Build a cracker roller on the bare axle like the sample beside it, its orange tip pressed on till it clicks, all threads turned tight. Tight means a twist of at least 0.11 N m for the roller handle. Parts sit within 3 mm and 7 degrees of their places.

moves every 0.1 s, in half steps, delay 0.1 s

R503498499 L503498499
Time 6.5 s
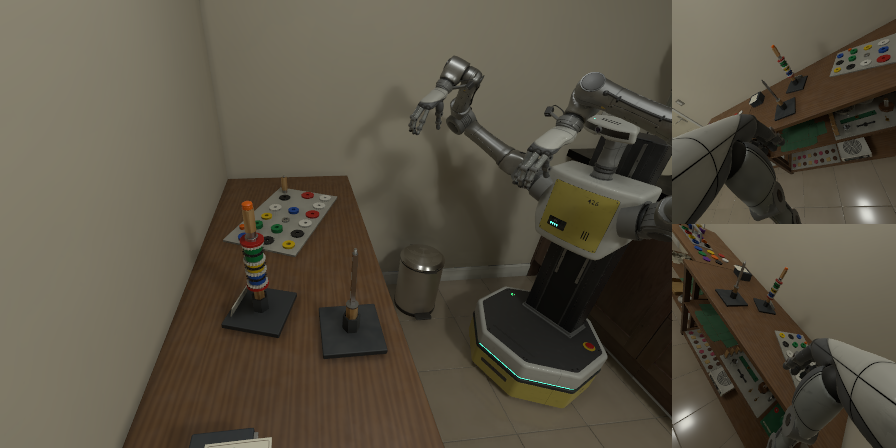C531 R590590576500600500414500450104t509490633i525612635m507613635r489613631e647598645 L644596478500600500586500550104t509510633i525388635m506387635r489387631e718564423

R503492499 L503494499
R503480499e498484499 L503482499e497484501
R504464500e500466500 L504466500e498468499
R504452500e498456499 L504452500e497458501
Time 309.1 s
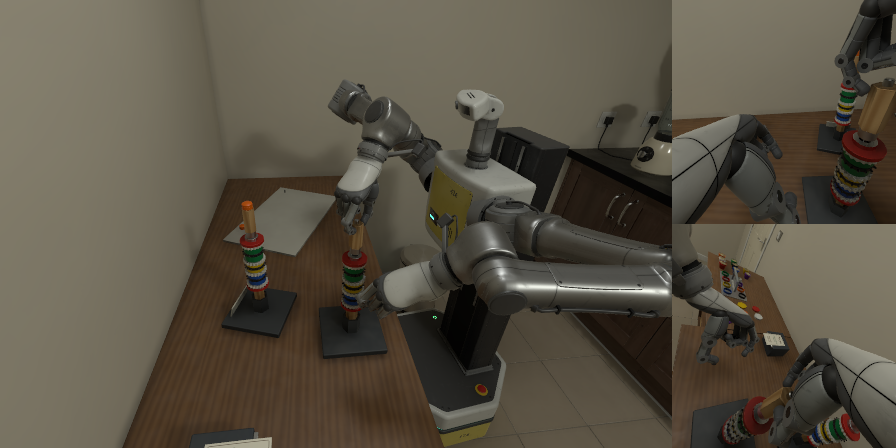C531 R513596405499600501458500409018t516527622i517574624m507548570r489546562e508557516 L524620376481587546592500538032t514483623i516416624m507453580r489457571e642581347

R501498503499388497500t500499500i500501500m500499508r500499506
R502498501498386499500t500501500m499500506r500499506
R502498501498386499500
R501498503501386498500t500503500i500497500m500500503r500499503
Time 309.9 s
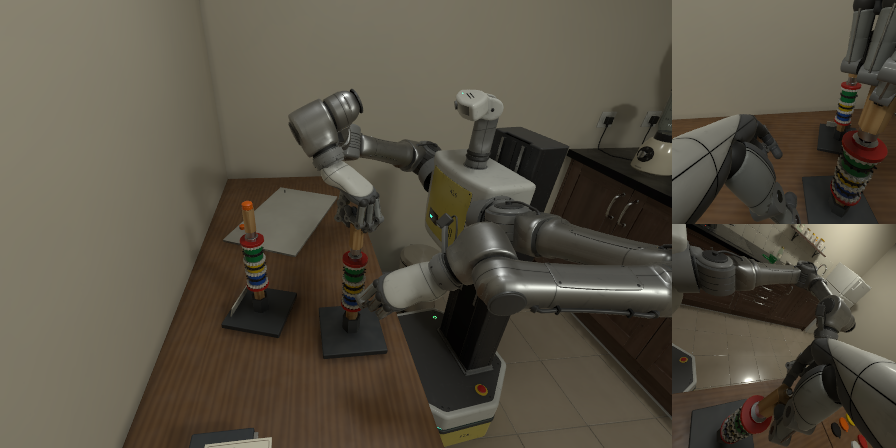C531 R512597405500600500584500446012t516531622i518571624m507547580r489543571e508578494 L524621376481587546592500538032t514483623i516416624m507453580r489457571e642581347

Rt500502500i500497499
R501498503500522500500t500509497i501492496m500500497r500500498
R502498501500560500500t501516495i502487493r500500497
R502498505500586500500t501516494i502486493m500500496r500500497e460482581
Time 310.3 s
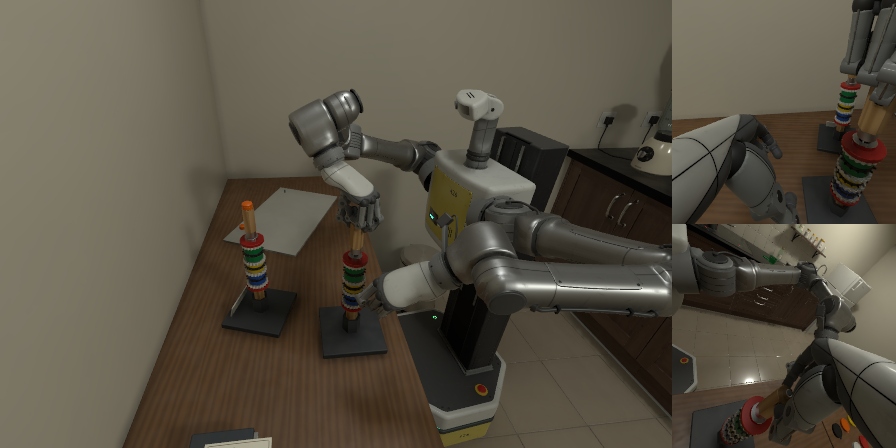C531 R512597405500600500573500431010t517531622i518568623m507547578r489544570e505578500 L524621376481587546592500538032t514483623i516416624m507453580r489457571e642581347

R503496508500596500500t501516495m500500497r500500497
R503496504497598501500t501516495m500500497r500500497
R504496502497598501500t501516495m500500497r500500497
R504496502497598501500t501516495i503486494m500500497r500500497
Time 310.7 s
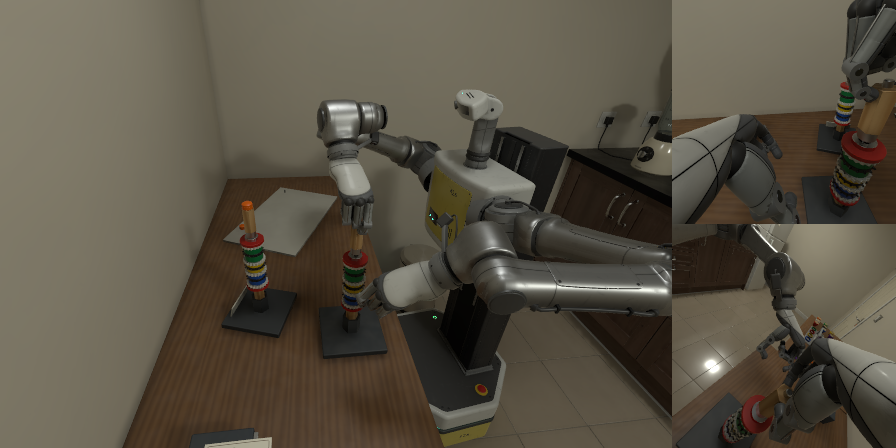C531 R512597405500600501511501401010t517532622i518568623m507547574r489544566e502568515 L524620376481587546592500538032t514483623i516416624m507453580r489457571e643581347

R504496502497598501500t501515495m500500497r500501497e538424514
R504496502497596501500t501516495m500500497r500501497
R503496504499598502500t501515495m500500497r500501497
R504496502499598502500t501515495m500501497r500501498e565440454
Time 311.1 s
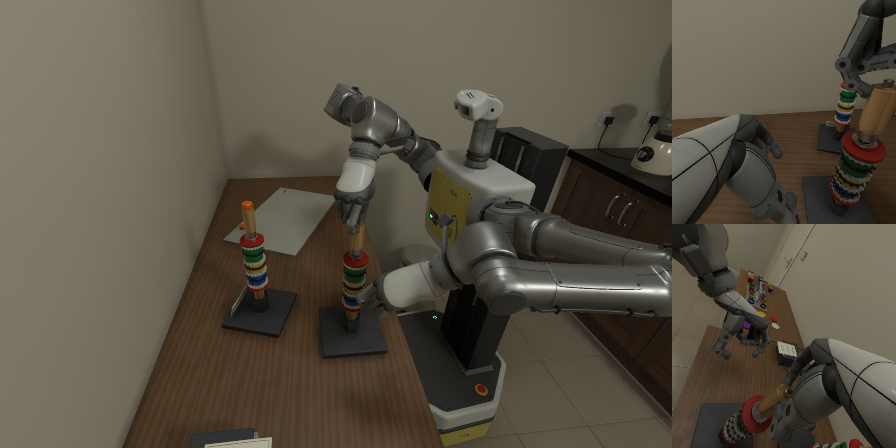C531 R512597405501600501436501423009t517532622i519568623m507547570r489545561e511553515 L524621376481587546592500538032t514483623i516416624m507453580r489457571e642581347

R504496502499598502500t501515495
R504496502499576502500t501515495m500501498r500502499
R501496503501540503500t501515495m500501499
R501496503t501515495
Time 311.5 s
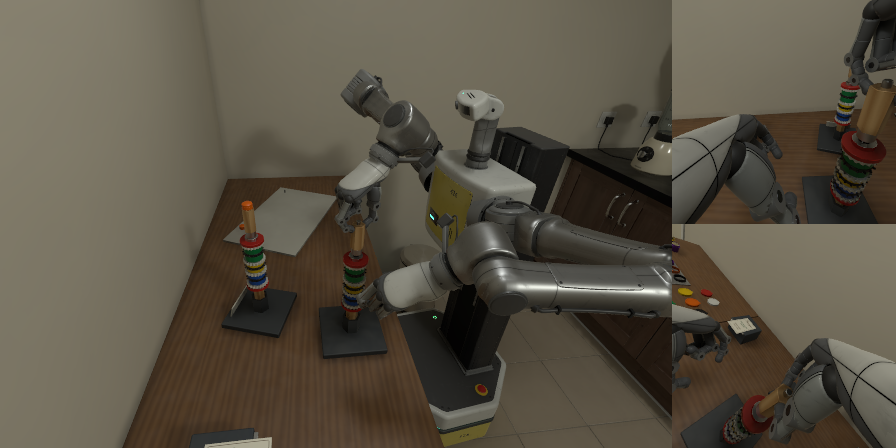C531 R512597405500600500410500457010t517532622i519568623m507548568r489547560e521546507 L524621376481587546592500538032t514483623i516416624m507453580r489457571e642581347

Rt501515495
Rt501515495
R503496504500498500500t501508498i501493497
R503496504500494500500t500499500i500499500
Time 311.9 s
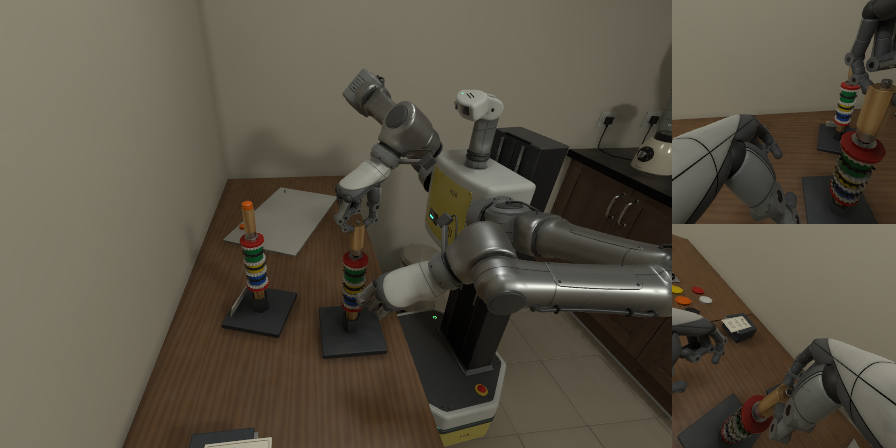C531 R512597405500600501410500457011t517532622i519569623m507549568r489547560e522545506 L524621376481587546592500538032t514483623i516416624m507453580r489457571e642581347

R501496503498490499500i500501500
R501498503498486499500
R503498504500466500500t500500499i500501500e480510519
R503498504500436500500t500499500
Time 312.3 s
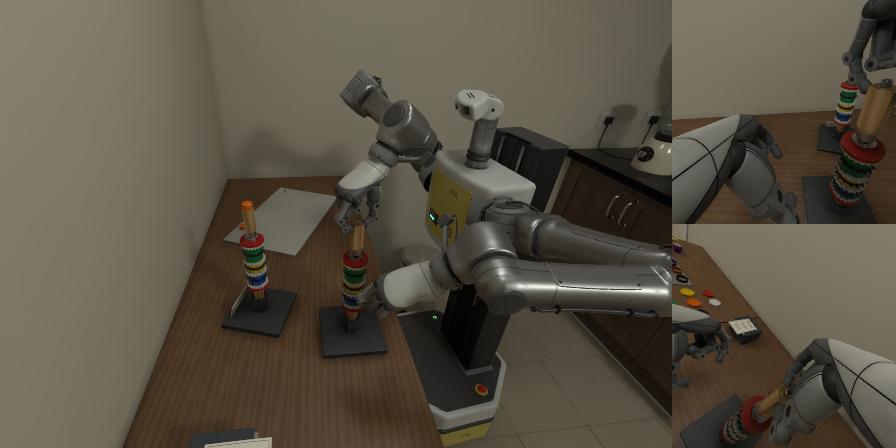C531 R513597405500600500417500445013t516530622i519571624m507549568r489547560e519547509 L524621376481587546592500538032t514483623i516416624m507453580r489457571e642581347

R500498504500414500500t500496500i500503500
R498500504498406499500i500503499
R501500503498406499500
R501498503499406497500t500499500i499501500m500499503r500499503
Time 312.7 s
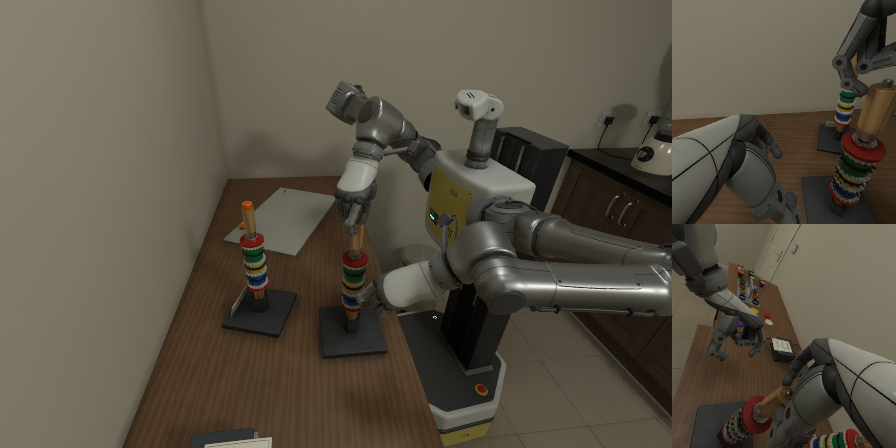C531 R512597405499600500467500405019t516527622i519574623m507549568r489547560e507558517 L524621376481587546592500538032t514483623i516416624m507453580r489457571e642581347

R501498503501404498500m500499506r500499505e467568486
R501498503500404500500m500500506r500499506
R504498502498404499500i499500500m500500507r500499506
R504500502499406497500m500500506r500499505
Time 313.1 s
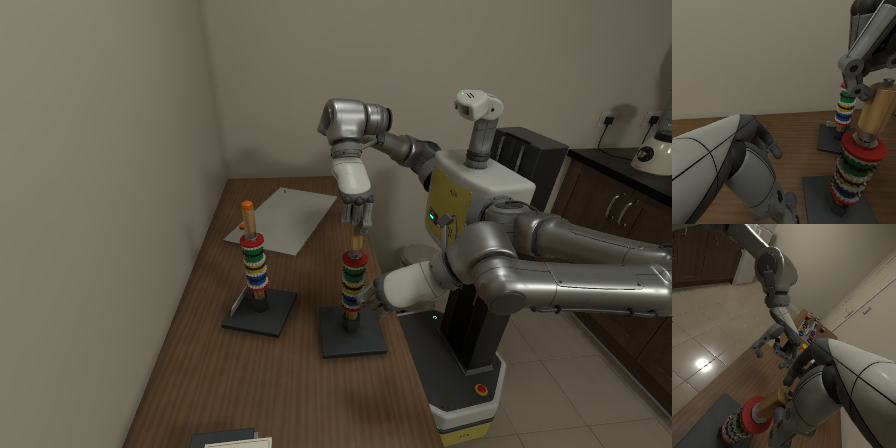C531 R512596405499600500536500407019t516526622i518574623m507548575r489545567e501572511 L524621376481587546592500538032t514483623i516416624m507453580r489457571e642581347

R501500503501406498500t501503500i500497500m500499506r500498505
R503498504503406499500t501504500i501496500
R505500503503426499500t501504500i501496500
R505500503503462499500t500504500i500496500
